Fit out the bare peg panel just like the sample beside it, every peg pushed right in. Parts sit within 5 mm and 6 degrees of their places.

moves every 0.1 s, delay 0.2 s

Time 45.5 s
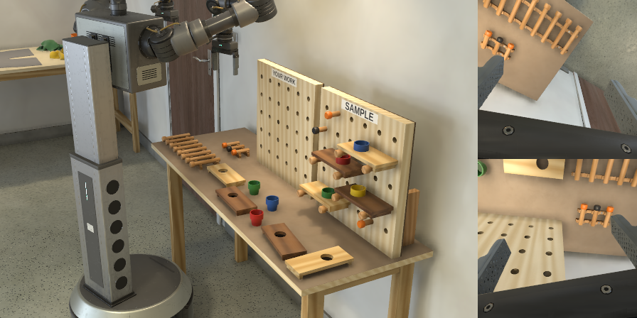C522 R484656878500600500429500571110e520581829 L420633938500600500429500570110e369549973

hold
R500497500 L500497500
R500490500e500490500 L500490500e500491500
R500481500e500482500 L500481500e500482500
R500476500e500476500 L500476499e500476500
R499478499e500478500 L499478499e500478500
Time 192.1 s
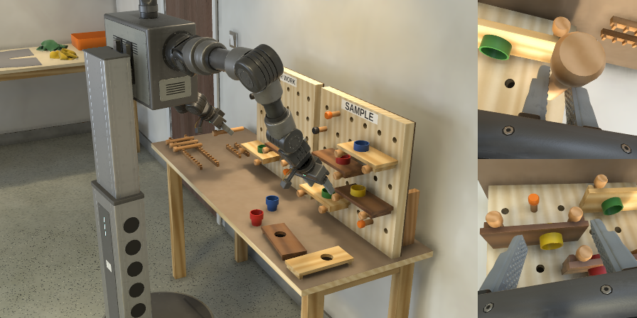C522 R564705696546577544431500572070e511595646 L495721873565570531457500590018e407668904

L542482444
L540482445
L537483448
L535484455
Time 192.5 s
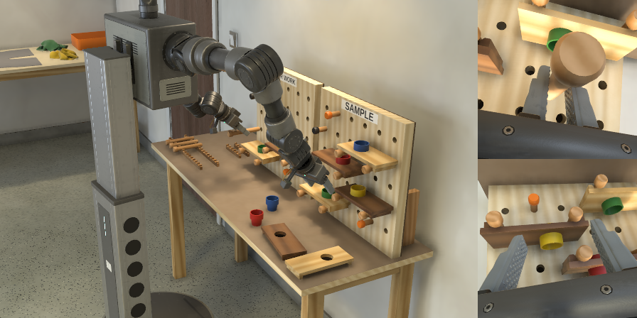C522 R564705696546577544431500572070e511595646 L511714851565570531457500590018e433669891

L534489471
L533492488
L529496502
L522499508
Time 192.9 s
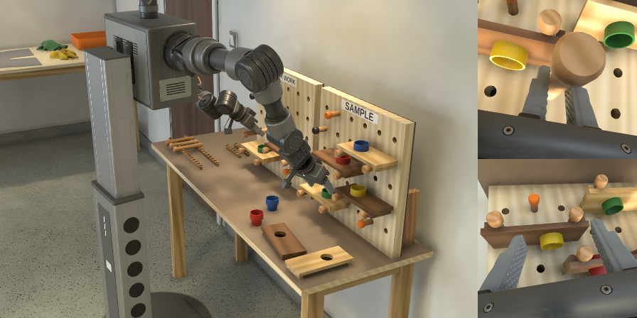C522 R564705696546577545431500572070e511595646 L525708835564570531456500590018e443673876

L513500507
L504500504
hold
hold
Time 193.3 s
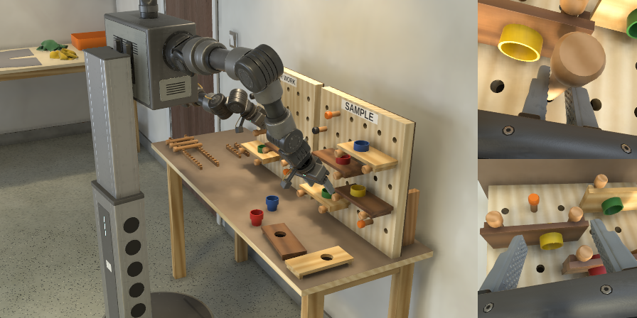C522 R564705696546577545431500572070e511595646 L533708837564570531457500590018e442676871

hold
L501500500
L502499500
L503498501
L504498502
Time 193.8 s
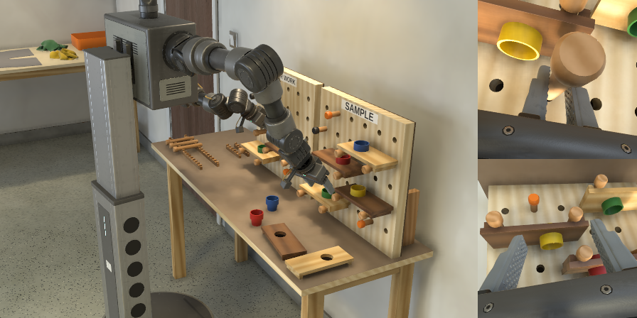C522 R564705696546577545431500572070e511595646 L533708837565570531457500590018e442676871

L505499503
L506500503
hold
L502500501
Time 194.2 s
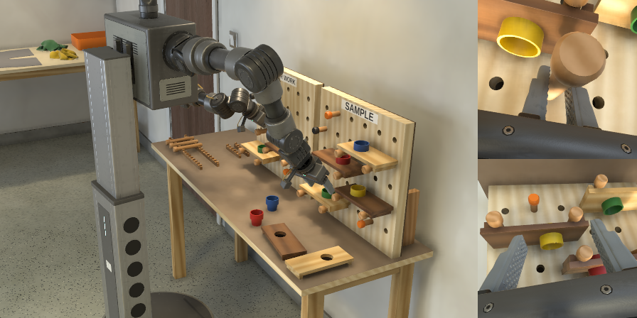C522 R564705696546577545431500572070e511595646 L535707838565570531457500590018e442677870

hold
hold
hold
L504500503
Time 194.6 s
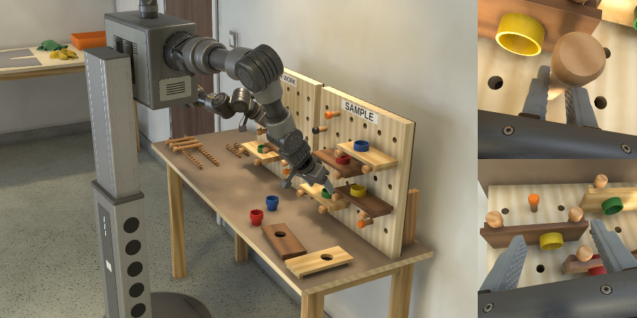C522 R564705696546577545431500572070e511595646 L536707838565570531457500590018e442677870

L508500505
L512500506
L512499506
L511499505
L509500505
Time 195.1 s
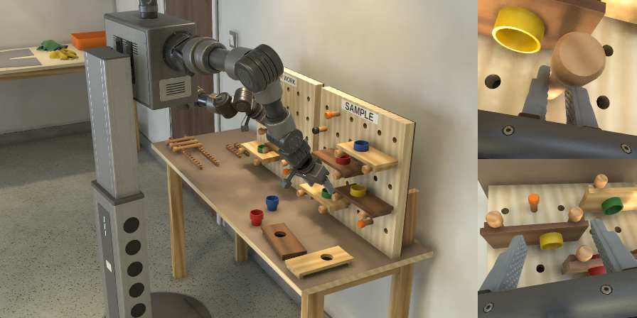C522 R564705696546577545431500572070e511595646 L540708840565570531457500590018e442678867

L506500503
hold
hold
L501500501500500500516
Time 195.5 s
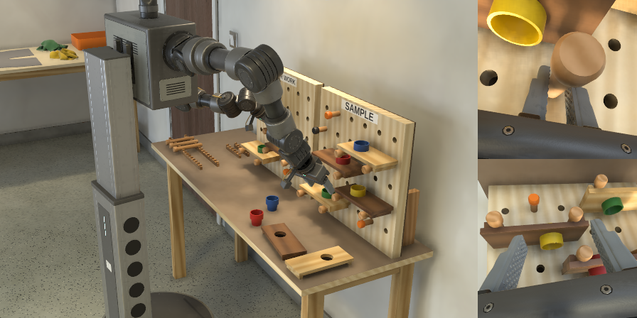C522 R564705696546577545431500572070e511595646 L543708841565570531457500590018e443678865

L501499501
hold
hold
L499500500
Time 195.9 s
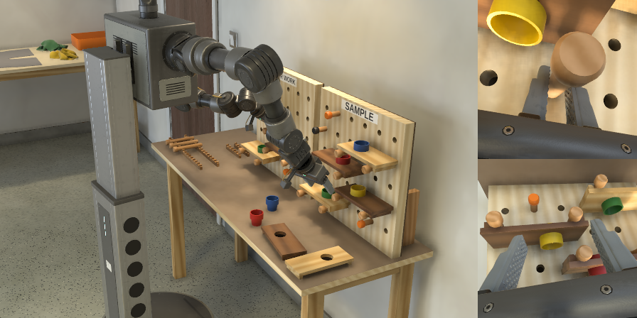C522 R564705696546577545431500572070e511595646 L543707841565570531457500590027e443678865

hold
hold
L500500500
hold
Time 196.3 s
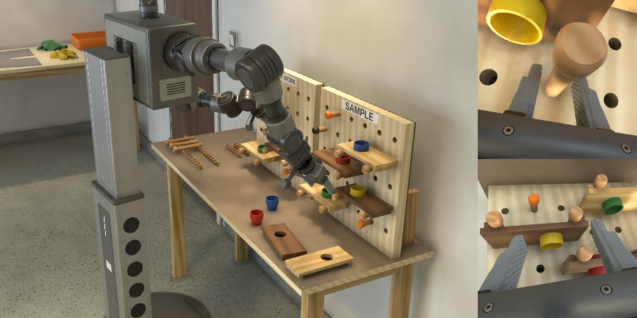C522 R564705696546577545431500572070e511595646 L543707841565570531457500590034e443678865

hold
L499499500
L493493497
L487486495
L480477494
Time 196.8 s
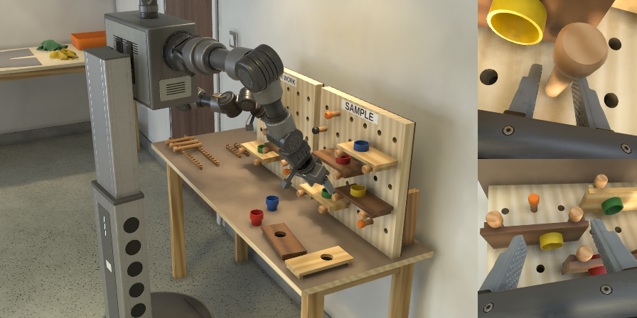C522 R564705696546577545431500572070e511595646 L542706841564570531457500590034e443678866

L474472497500500500504
L469470507
L467474521501500499500
L465488532
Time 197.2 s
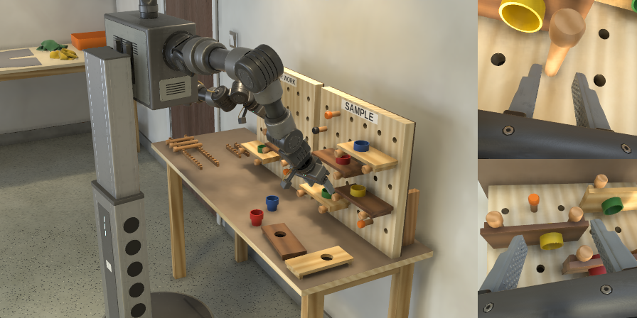C522 R564705696546577545431500572070e511595646 L532696840565570531457500590038e443673876

L463504537
L458518541500499499500
L456523543501499498500
L454527546
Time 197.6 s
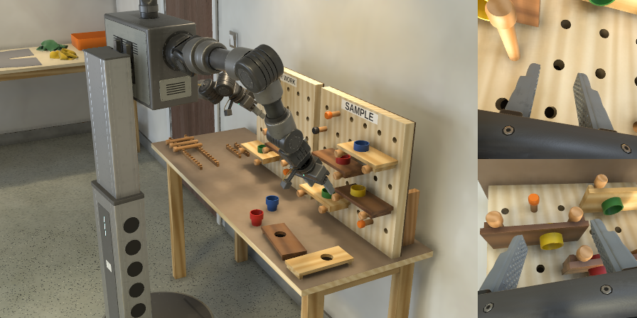C522 R564705696546577545431500572070e511595646 L518696854566568531457500590038e431670892

L454527546501500499500
L453528545e443486530
L453526545501500498500e441485525
L453527544e439486520
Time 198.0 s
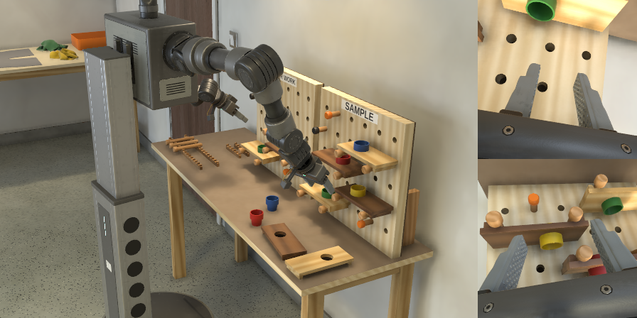C522 R564705696546577545431500572070e511595646 L500707872567567533456500590038e410663907

L454526545501500498500e443482518
L454527545e447479515
L454527545501500499500e451478511
L455526545501500499500e456478508
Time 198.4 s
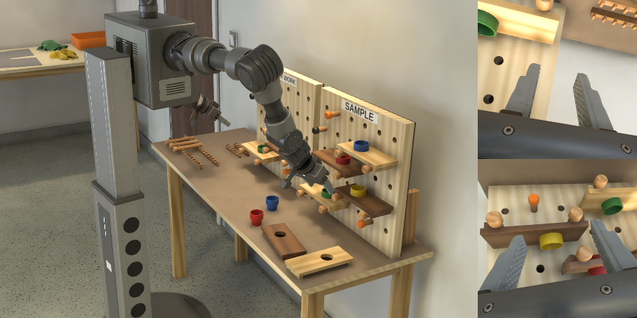C522 R564705696546577545431500572070e511595646 L481717890569565533456500590038e387657915

L454527545501500498500e461478506
L454526544
L454526545
L454527545501500499500
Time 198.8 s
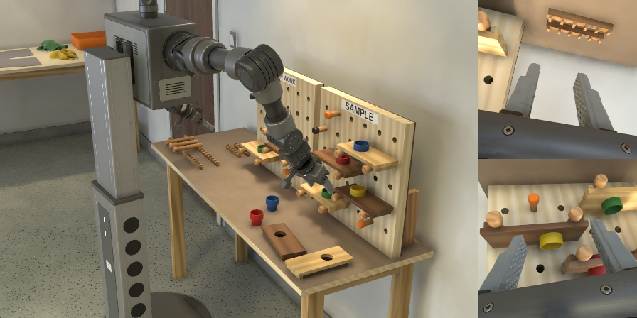C522 R564705696546577545431500572070e511595646 L463728908570563534456500590038e371648917

L454527546501500498500
L454526545
L454525545501500499500e489498497
L454526545501500499500e494503496
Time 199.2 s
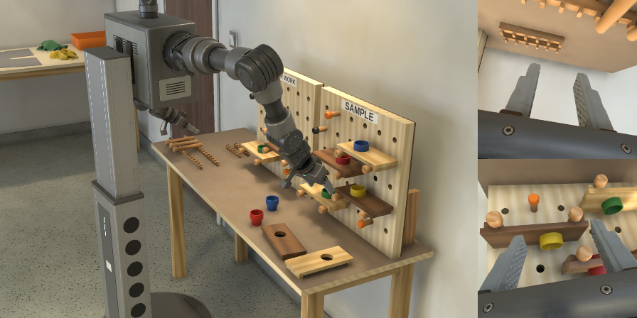C522 R564705696546577545431500572070e511595646 L445739926571561534457500590038e362645916

L455526544501500498500e497510494
L458524540
L463519535
L473513527
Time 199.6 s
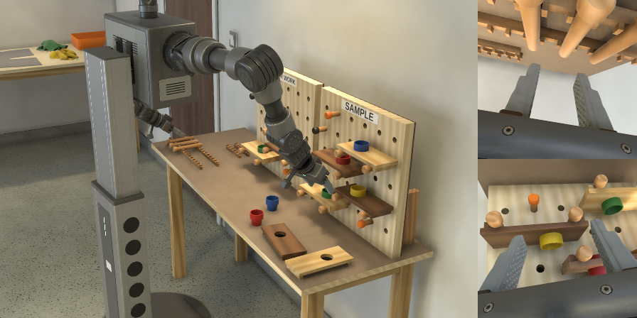C522 R564705696546577544431500572070e511595646 L427749943573559534457500590038e360648914

L481509518501499499500
L490505509
L496502503
hold
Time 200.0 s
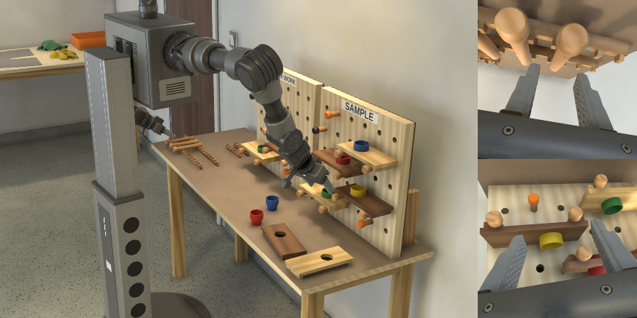C522 R564705696546577545431500572070e511595646 L419753951573559535456500590038e360653911

hold
hold
L508506504
L515512507
L521516509
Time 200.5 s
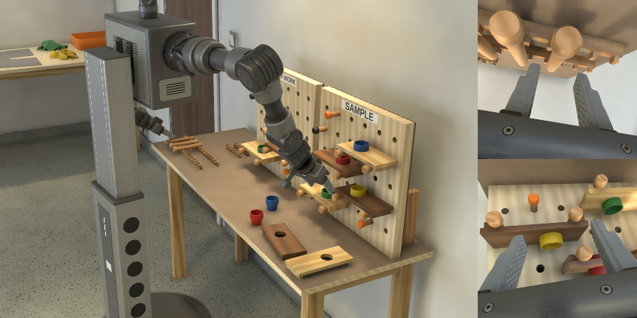C522 R564705696546577545431500572070e511595646 L419754952573558536456500590038e360653911

L521518510500500501500
L520516509
L516513508500500500462
L509508505
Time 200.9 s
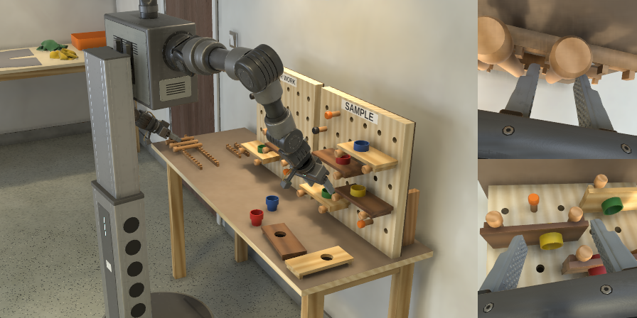C522 R564705696546577544431500572070e511595646 L428760956573559535456500590038e368662908

L504504502
hold
hold
hold
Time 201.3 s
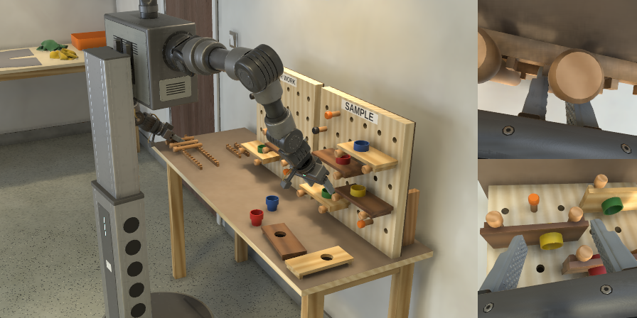C522 R564705696546577545431500572070e511595646 L430762957573558535457500590018e371665906

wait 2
L500499500
L501491500
L502481499
L508470494e489463522
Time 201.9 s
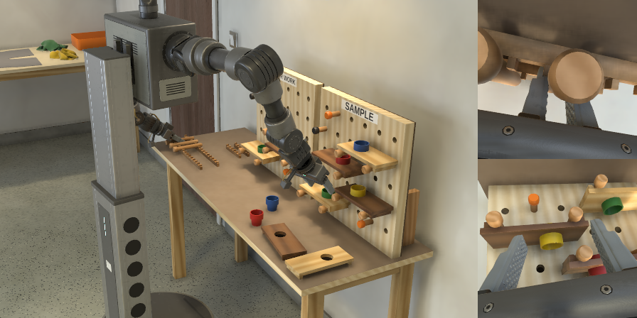C522 R564705696546577545431500572070e511595646 L430761957573559536456500590018e371664907

L516463486499499500500
L529461476500498500500
L539464466500497500500
L546466461500497500500
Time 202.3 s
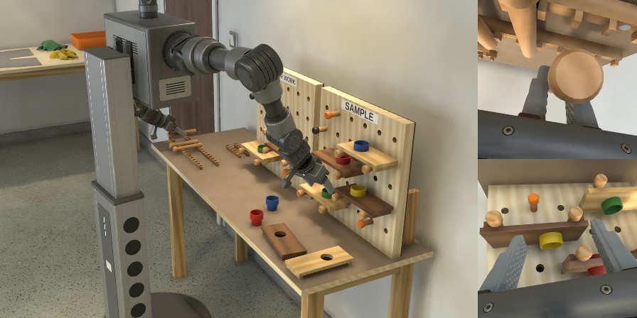C522 R564705696546577545431500572070e511595646 L436748952572559537455500589018e366649915

L547467460499497500500
L548467460499497500500e512494507
L547467459500497500500e517499505
L547467459500497500500e522503504
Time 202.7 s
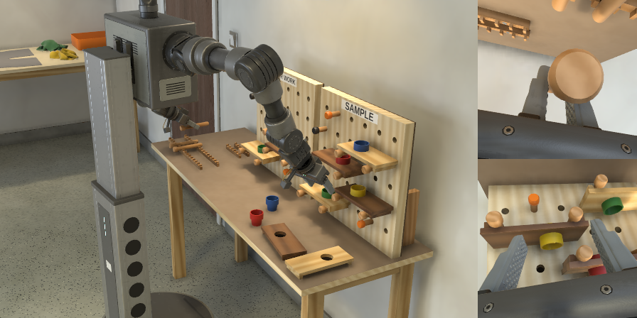C522 R564705696546577544431500572070e511595646 L454735937570559540450500587018e367644919

L547467461500496499500
L547467460500496499500
L547467460500496500500
L547467460500497500500e540514497
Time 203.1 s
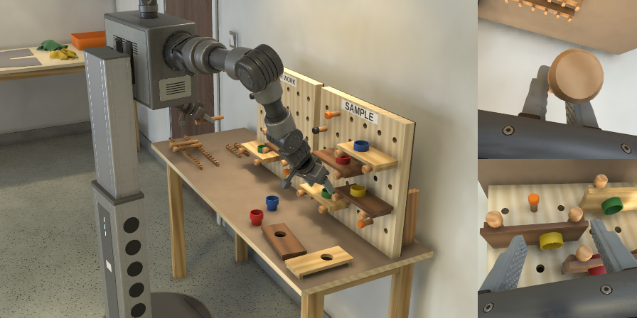C522 R564705696546577545431500572070e511595646 L473721921568559544446500584018e377646919

L546467462500497500500e545513496
L542470464500497500500
L537474469500497500500
L528480477500497500500
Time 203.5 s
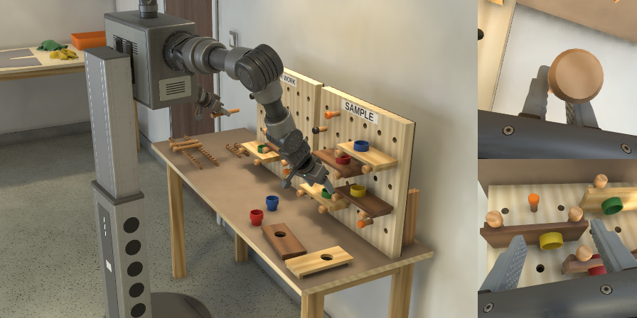C522 R564705696546577544431500572070e511595646 L491709905566559547442500582018e393652918

L518487484
L509493492
hold
hold
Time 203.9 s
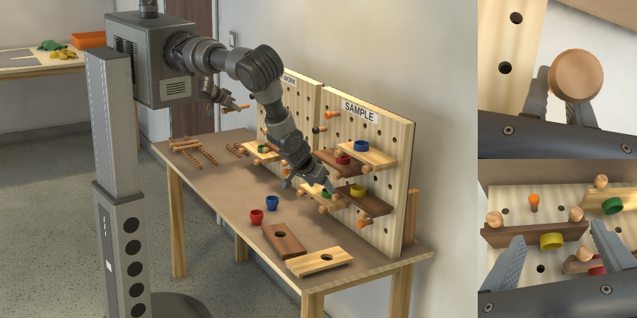C522 R564705696546577545431500572070e511595646 L499703898564559549440499580018e404655915

hold
hold
B496500496
B484500486
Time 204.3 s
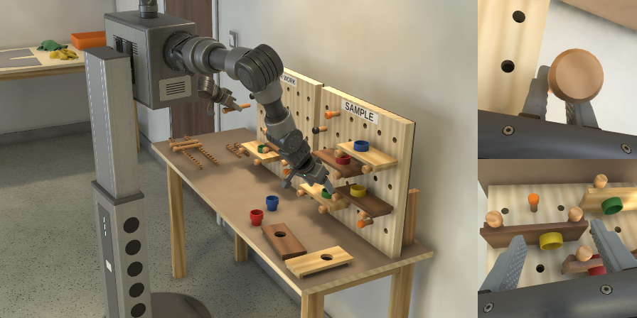C522 R564705696546577545431500572070e511595646 L499702898565559548440500580018e404655915

B468501473
R495498495 L497496496 B455501466
B449501464
R495498497 B450501463
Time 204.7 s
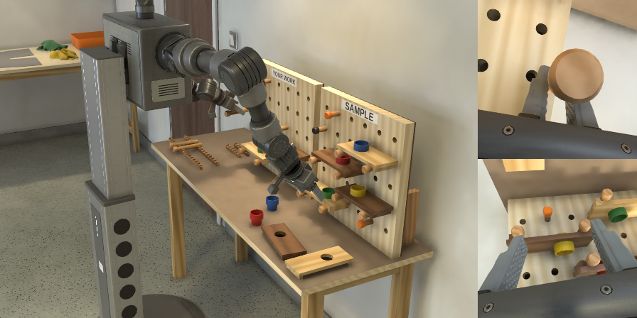C522 R548706677550577540438500578070e490595632 L501703884568559542448500585018e406655909

B459500468
B473500480
B489499493
R506502504 L504504503
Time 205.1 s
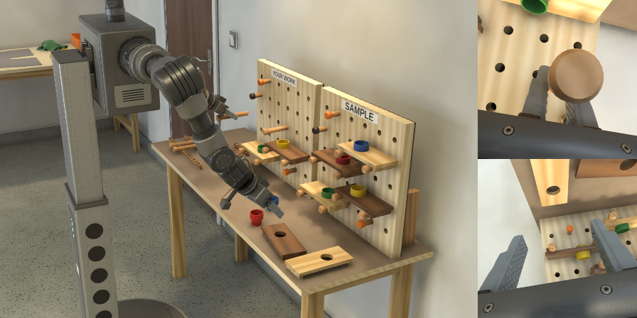C522 R519705654554576535446500584070e459595616 L494702865573558536456499590018e405655900

hold
hold
hold
hold
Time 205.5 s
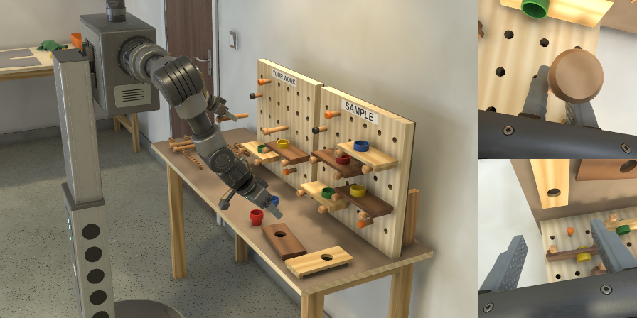C522 R522705656553577535445500584070e460595616 L496703866572559536456500590018e404655900

R499499500
hold
hold
hold
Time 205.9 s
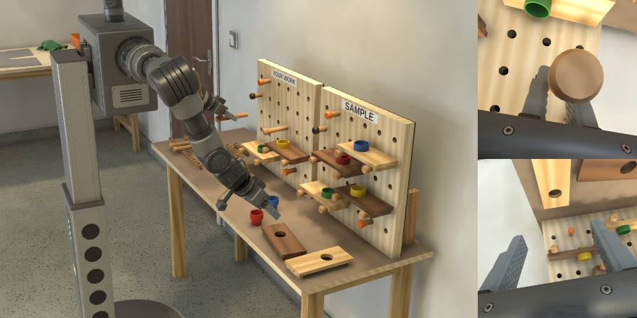C522 R520705655554577535446500584070e459595616 L495702865573559535456500590018e404655900

hold
R499502505500495500506 L506502500 B500500500
R501505512499489501500 L516505501
R503510521498481502500 L528510503
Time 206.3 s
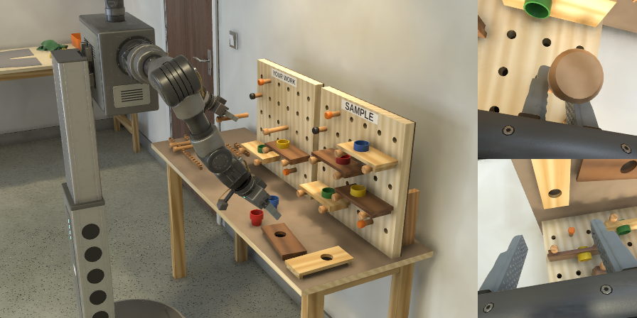C522 R520705656553577536444500583070e460595616 L496703865573559535456500590018e404656900

R505514528498475502500 L535512505
R505517534498469502500 L536510508e512513485
R504518537497465502500 L534505511
R503518538496463502500 L527501511
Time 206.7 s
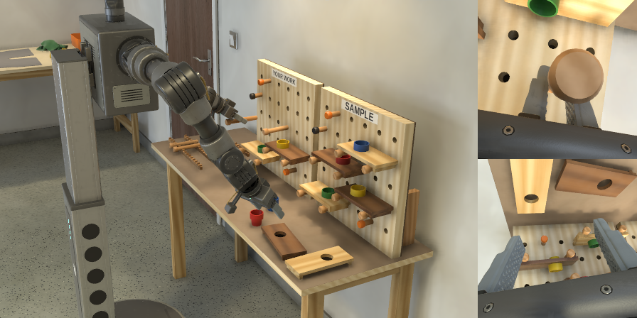C522 R522710666538579549421500561076e464602617 L508707867572559536456499590018e407663893

R503519538496463502500 L519501509
R504519538496463501500 L510500506
R504519537495463501500 L504499503500500499500
R504519536495463500500
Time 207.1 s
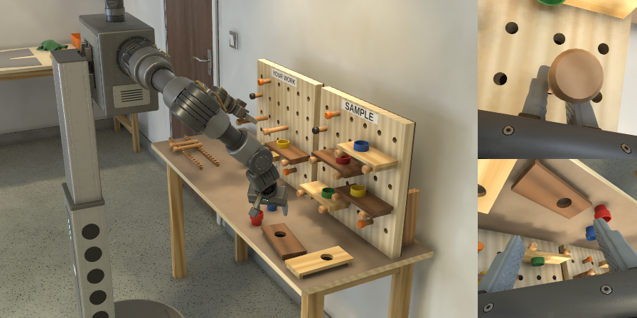C522 R523718681509582557401500515076e474618623 L517707871573559535456500590018e410664890

R503519535495462500500
R503519534495463499500e547525550
R504519534495463498500
R505519533496463498500
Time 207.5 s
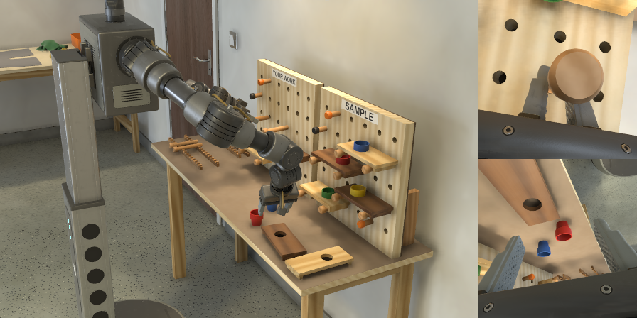C522 R525726695481585549407500464076e490632639 L517707871573559535456500590018e410664891

R505519533496463498500
R506519532496462497500
R507520532497462496500
R508520532497463496500
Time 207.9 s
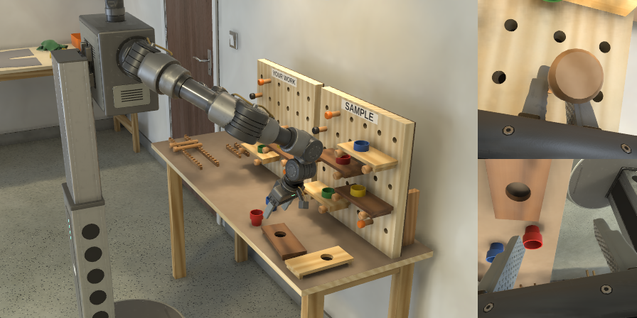C522 R528733708463588531436500423076e507637665 L517707871573559535456500590018e410664891

R508519532498463496500
R509519532498463495500
R509519531499463495500
R509518529499466496500
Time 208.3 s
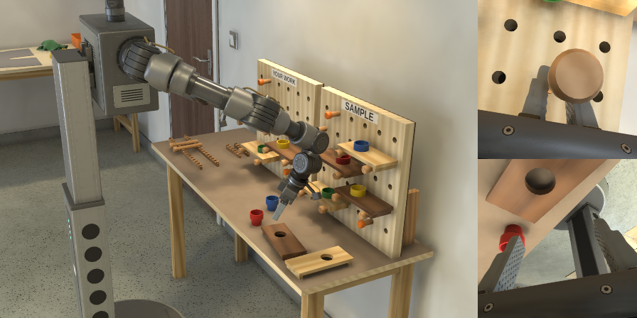C522 R531741721458590508482500402076e515641696 L517707871573559535456500590018e410664891

R508516525500471497500
R507511520500478497500
R505508513500485497500
R502504506500492498500
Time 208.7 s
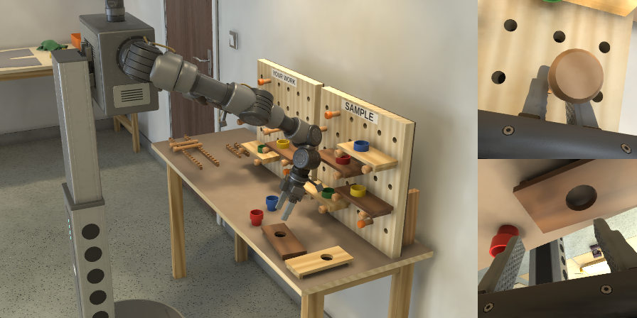C522 R534746731462592491523500403076e510646724 L517707871573559535456500590018e410664891

hold
R500501499
hold
hold
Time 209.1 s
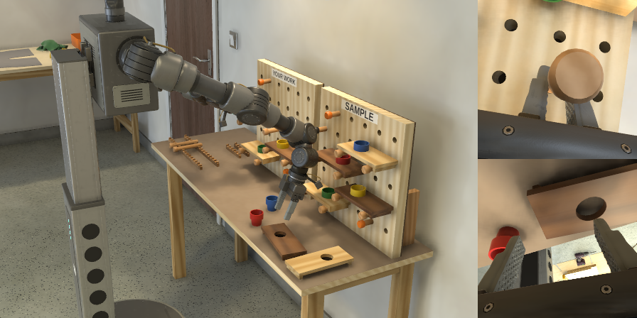C522 R535747733465593489530500405076e509646727 L517707871573559535456500590018e410664891

hold
L501499500
L503499501499500501500
R500500500 L505499502
